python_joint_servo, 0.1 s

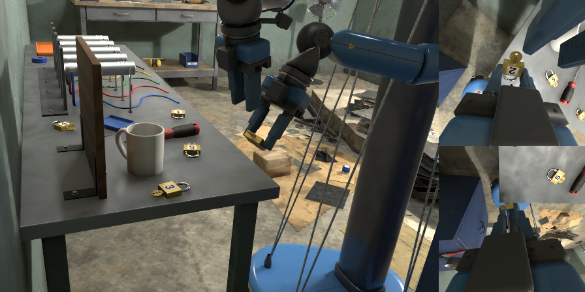R joints -44 45 51 3 -111 27, 461 176 187, -22 -14 -97, 32 -94 6, 31. L joints -18 -19 118 -15 -72 50, 417 167 101, 50 10 -86, 47 -87 17, 39. Torso joints 790. Camera 780 853 408, -34 -85 -39, -94 34 7
right.servo_j([-0.776, 0.787, 0.894, 0.061, -1.938, 0.466])
right.gripper.move(0.031)
left.servo_j([-0.308, -0.332, 2.062, -0.265, -1.259, 0.866])
left.gripper.move(0.039)
torso.move(0.790)

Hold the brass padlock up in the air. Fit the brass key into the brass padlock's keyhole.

right.servo_j([-0.749, 0.762, 0.985, 0.049, -1.951, 0.428])
left.servo_j([-0.284, -0.294, 2.021, -0.223, -1.293, 0.987])
left.gripper.move(0.029)
